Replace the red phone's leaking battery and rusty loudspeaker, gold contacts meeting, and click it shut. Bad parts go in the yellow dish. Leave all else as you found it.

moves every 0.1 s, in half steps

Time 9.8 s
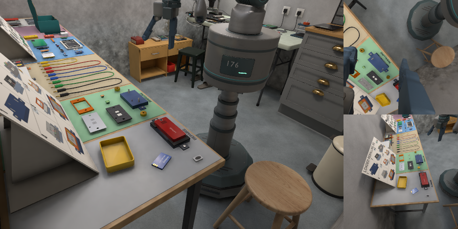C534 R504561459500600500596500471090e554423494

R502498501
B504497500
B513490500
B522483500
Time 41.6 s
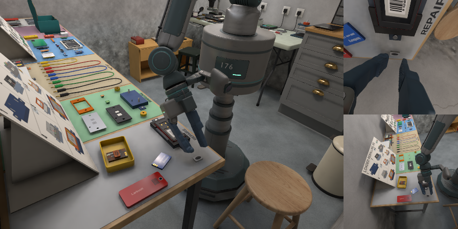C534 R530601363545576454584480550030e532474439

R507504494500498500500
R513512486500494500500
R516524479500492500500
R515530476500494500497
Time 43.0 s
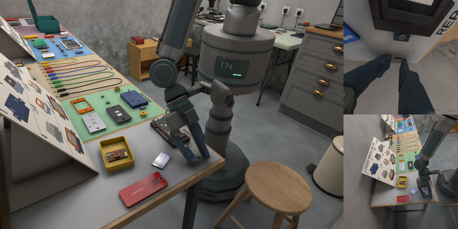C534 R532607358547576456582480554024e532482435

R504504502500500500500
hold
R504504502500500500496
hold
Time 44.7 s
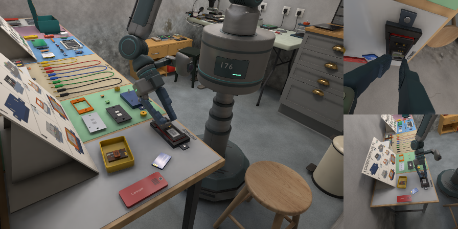C534 R508598391551571451579485560023e514472456

R490504518
R498500506500500500500
hold
hold
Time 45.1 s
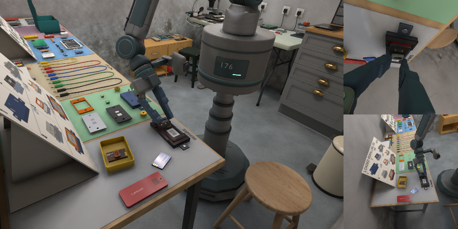C534 R506599393551571451578485561023e513473457

hold
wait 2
R504506502
R502514501500498500500
R502518501
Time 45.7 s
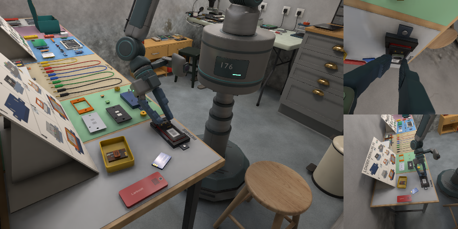C534 R506600393551571451578485561023e512474457

R501514503
hold
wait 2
R503500503
R503498503
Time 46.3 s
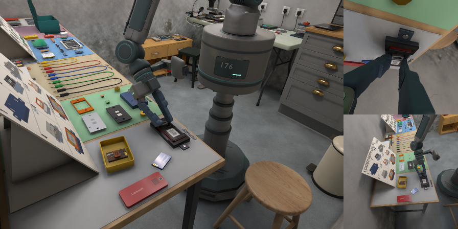C534 R506602393552570451578485561023e512476456

R504498506
R503498508
R503498508
R504498506
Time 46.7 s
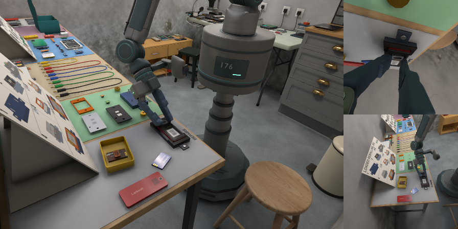C534 R506602394552571451578485561023e512475457

R503500503506500502500
R504502502508500506500
R504504502511500509500
R504502502509500508500
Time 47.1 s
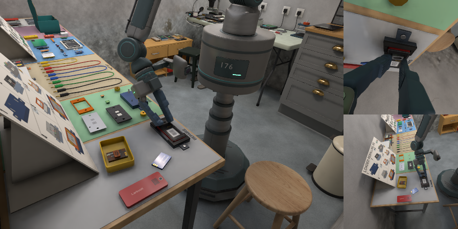C534 R506602394548575456578485561023e513474456

R504500502507500505500
R503500503502500501510
R503500503500500500506
hold
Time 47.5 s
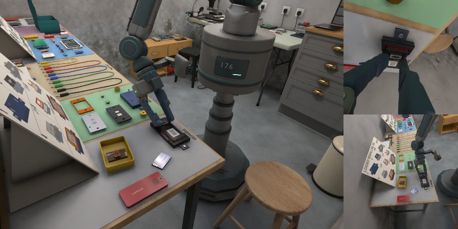C534 R506602395548577457578486560033e514472455

hold
R503502499
hold
hold
R506488501
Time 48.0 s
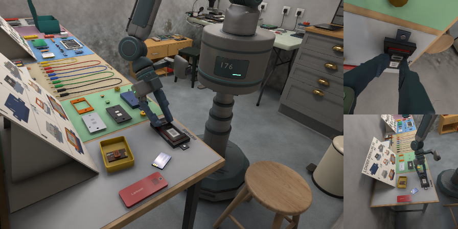C534 R506602394547577457578486560029e514473455

R504476502
R493476497
R480486491
R482504492
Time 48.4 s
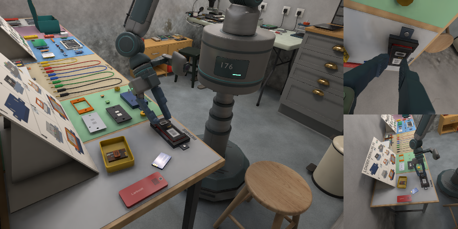C534 R503599393548577457578485560029e515471456

R491512496
R500518500
R502516501
R504514502
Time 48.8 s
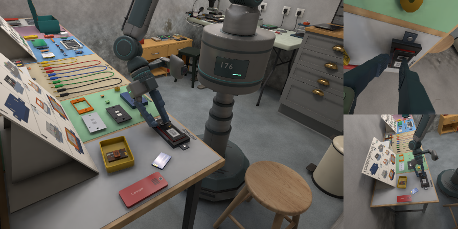C534 R503602392548576457578485561029e513474455

R504516502
hold
hold
hold
R503502499502502501500
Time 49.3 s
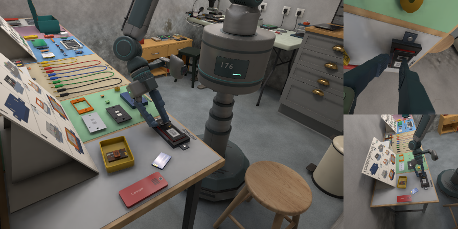C534 R503602392548576457578485561029e513475455

R504490495504504502500
R504478480506514502500
R507474464507526503503
R507480449512538503500
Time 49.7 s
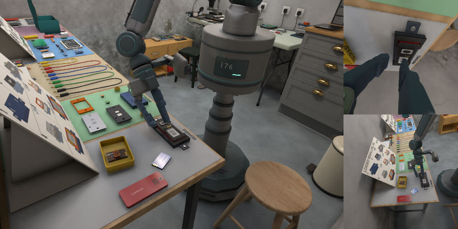C534 R503599387542579455585483549030e516471454

R505492439514546502505
R503498427517552501500
R506498422519558502500
R507498420518560504500
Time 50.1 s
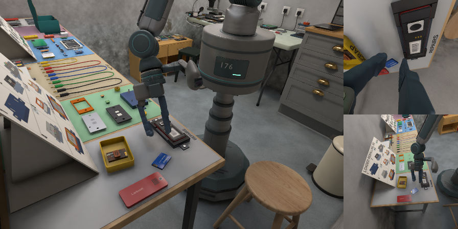C534 R504599372524585453597479512034e525468448

R507498420518560504504
R504500425518558504500
R504500430516554503500
R504500441514546502500
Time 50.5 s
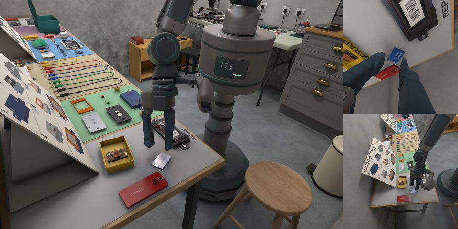C534 R504599357505591458594482472038e535469439

R504502451510538502500
R503506469506526502500
R504512482504516502500
R501508494502508501500
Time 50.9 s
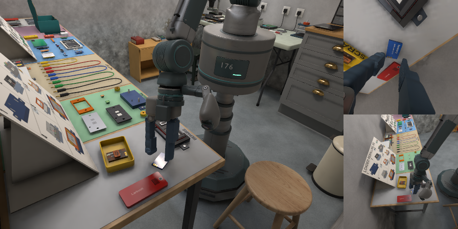C534 R505601351498593463589484456038e539473434

R501502498
hold
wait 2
R502506505500502500500
R500516509
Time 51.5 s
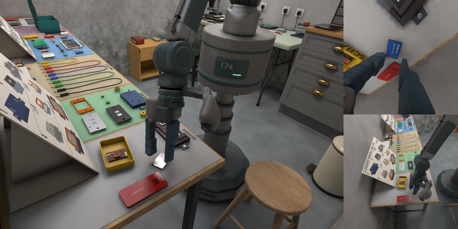C534 R504602351498593463588484455038e539474434

R499528506500502500500
R495530502500502500500
R496524500
R497512503
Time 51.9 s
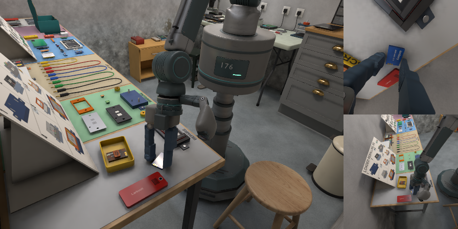C534 R504607351497593463588484454038e538478433

R499506502
hold
R499506502498500499496
hold
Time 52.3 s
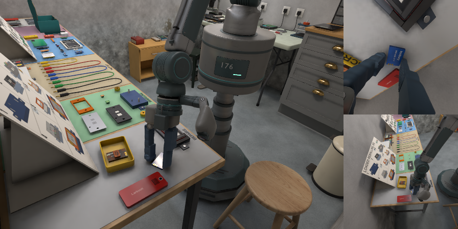C534 R503608351497593463587485454037e538478432

hold
hold
R504504500499500497493
hold
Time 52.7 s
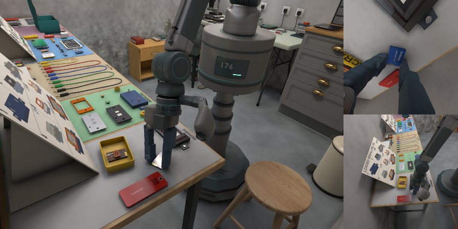C534 R503608352496593463587485453032e538479433

hold
R507504499500498500500
hold
hold
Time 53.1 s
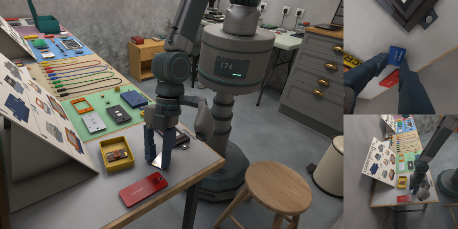C534 R503608352497593463587485454031e538479432

hold
R504488500
R506472502498502499500
R503456508498512499500
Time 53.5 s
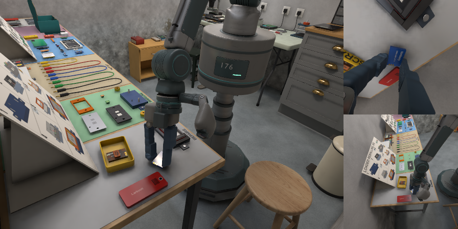C534 R503605351497593462587484453031e538477433

R502452516500524500500
R502464520502534501500
R501480522501538503500
R500492524501540503500
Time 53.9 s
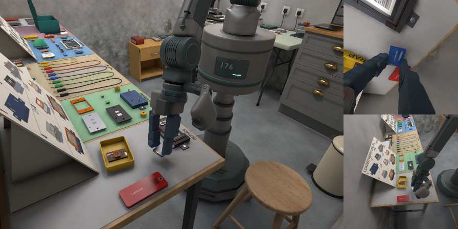C534 R503599355489593464576484437031e541469435

R500496526501542503500
R501496527502546501500
R501498529501548503500
R500496530501552503500
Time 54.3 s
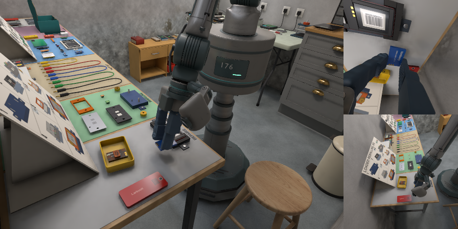C534 R503599360478593470553486416031e545466435

R500496535501556503500
R499496537501560503500
R500498539501564503500
R499498541501566503500
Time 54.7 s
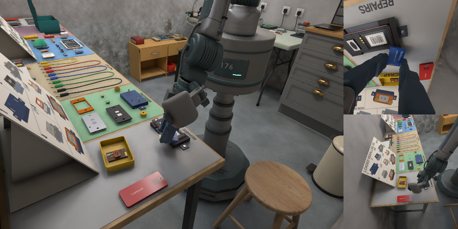C534 R502599368466593484510486401031e549465434

R502496540502566501500
R501498542504566502500
R503498543504566502500
R504498541504564502500
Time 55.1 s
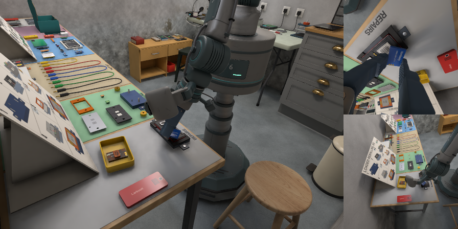C534 R503599376462593502466488407031e551466432

R504496537502558501500
R503498532502552501500
R503498528502544501500
R504498526502540501500
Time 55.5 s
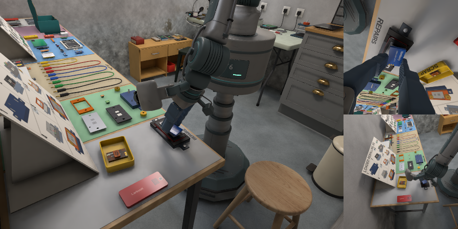C534 R503599382465593515436488424031e551468431

R502498525502538501500
R504500521502534501500
R504504517502524501500
R502504510500514500500
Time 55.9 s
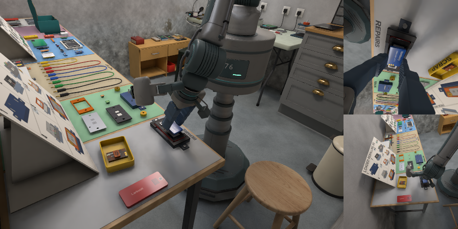C534 R504600385469592523421489439031e550470430

hold
hold
hold
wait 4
R504506502497500501500
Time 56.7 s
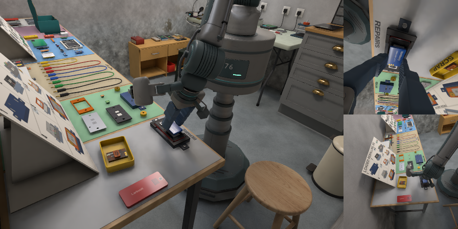C534 R504600386470592523421489440031e549471430

R504512502
R504516502497500501500
R500512500
hold
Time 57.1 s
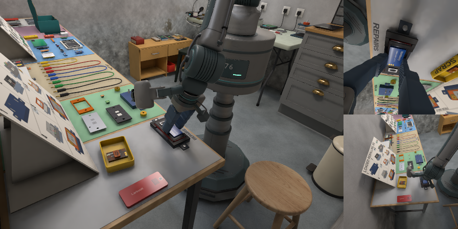C534 R504603386469593522421488441031e549472430

hold
hold
R500500500
R499498497
R498498495
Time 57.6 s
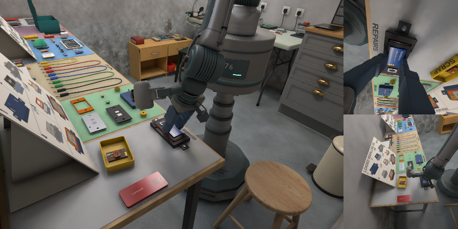C534 R504603385469593522421488441031e549473430

R500498496
R501498498498500499500
R501500498
R501500498496500498500
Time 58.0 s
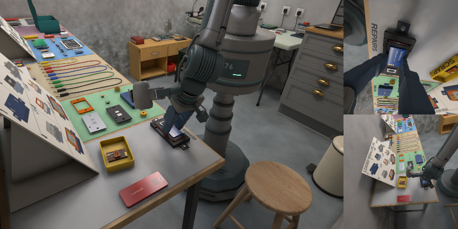C534 R503603385470593522420488441031e549473430

R502500501496500498500
hold
R502500501498500499510
R502500501498500499505
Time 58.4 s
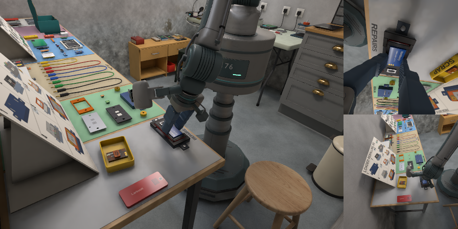C534 R503604385470593520420488441037e548472430

hold
hold
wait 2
R500488500
R502476501
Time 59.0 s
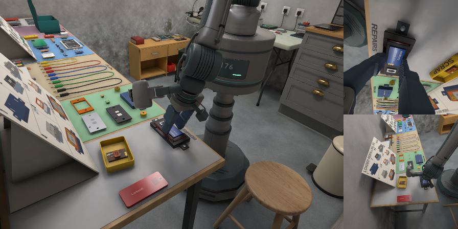C534 R503603385471594520420488441037e548472430

R513474510
R524486521
R522502520
R512512512
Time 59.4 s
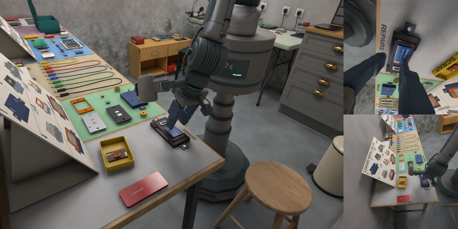C534 R507601387471594520420487441037e550468432

R505520504
R502522501
R502518501
R502522501
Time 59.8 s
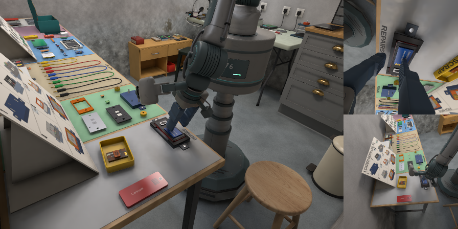C534 R507603388470594519420487441037e550469431

hold
hold
hold
R500506500
R500492496500496500503
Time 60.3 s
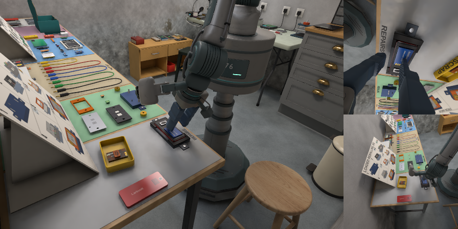C534 R507603388471594520420488441037e550470431

R495482481500486504503
R494474465500472509504
R490476452502460512500
R490486443502454512500
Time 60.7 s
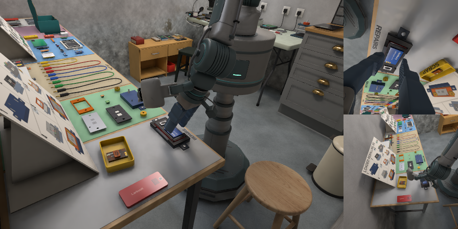C534 R505599379462591514435484426041e553468430

R486496433503448514500
R485496424502442516505
R485496419502438516500
R486496417502436516503
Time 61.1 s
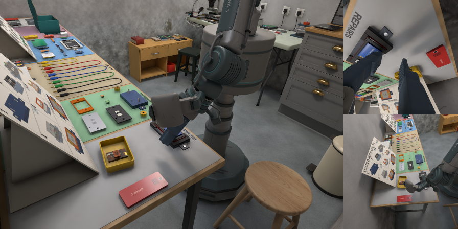C534 R502599364450587498471482406048e555472427

R486496417502436516500
R486496417502438516500
R486496417502438516500
R488494418502438516504
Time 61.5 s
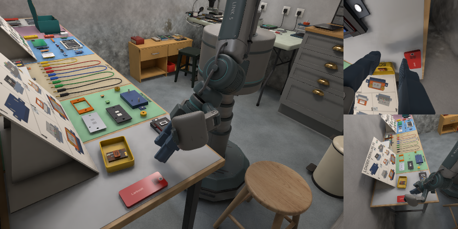C534 R500598349446582480510483402048e556477425

R488496423502440516500
R489496430501444513500
R491498440500452511500
R493500451500462509500
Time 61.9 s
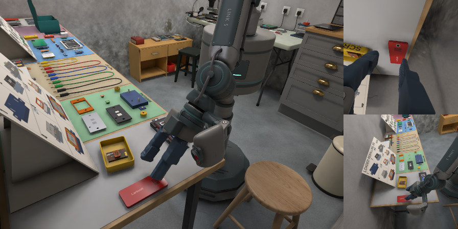C534 R497598333450577460551488415052e553482424

R495508467499474506500
R497512481498484504503
R499508493
hold
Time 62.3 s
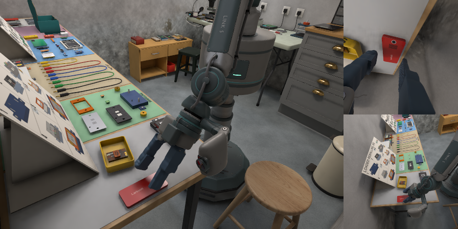C534 R496600329453576455559490420055e552486424

R501498503500500500500
R502498505
hold
hold
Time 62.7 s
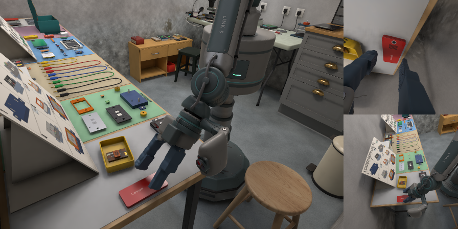C534 R496601329453576455559490420055e552486424

R501498503
hold
hold
R494502498
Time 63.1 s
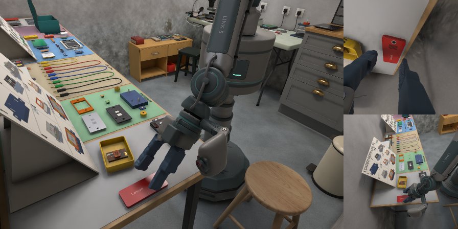C534 R496601329453576455559490420055e552486423

R487510490
R479522484
R479526484500500500496
R485522494
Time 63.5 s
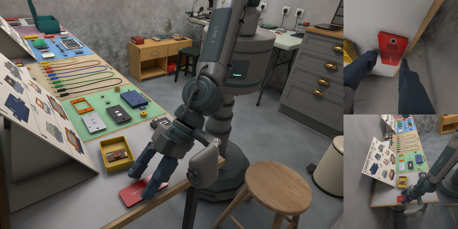C534 R493605326453576456559490420055e550493422

R493512501
hold
R500502504
hold
